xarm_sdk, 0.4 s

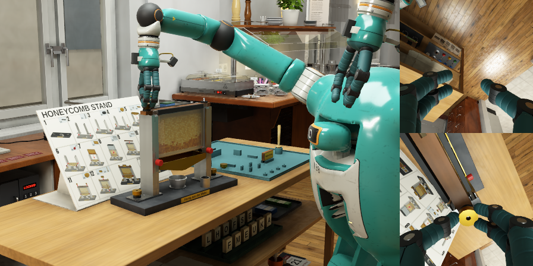R 556 -281 290, 9 10 -99, 2 100 10, 18, tips 0 -18 144, 12 18 147, -12 17 147. L 377 324 365, 26 -10 -96, 44 90 3, 38, tips 0 28 146, 12 -27 146, -12 -27 147. Base. Camera 1003 1061 480, -41 -89 -19, -91 41 0
right.set_servo_cartesian([555.8, -280.6, 290.4, 174.4, 5.3, 178.3])
right.set_gripper_position(122)
right.move_thumb(0.0, -17.5, 144.5)
right.move_index(11.5, 18.1, 146.8)
right.move_middle(-11.5, 17.2, 146.8)
left.set_servo_cartesian([376.8, 323.8, 364.5, 178.3, 15.8, 153.4])
left.set_gripper_position(256)
left.move_thumb(0.0, 28.3, 145.7)
left.move_index(11.5, -26.8, 146.5)
left.move_middle(-11.5, -26.6, 146.7)
base.move(0.0, 0.0, 0.0)

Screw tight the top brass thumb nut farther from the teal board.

right.set_servo_cartesian([553.6, -279.8, 290.4, 172.2, 0.5, 137.8])
right.set_gripper_position(145)
right.move_thumb(0.0, -19.9, 144.7)
right.move_index(11.5, 20.3, 146.9)
right.move_middle(-11.5, 19.8, 146.9)
left.set_servo_cartesian([376.3, 323.9, 364.7, 178.3, 15.8, 153.4])
left.move_thumb(0.0, 28.4, 145.7)
left.move_index(11.5, -26.9, 146.4)
left.move_middle(-11.5, -26.6, 146.9)
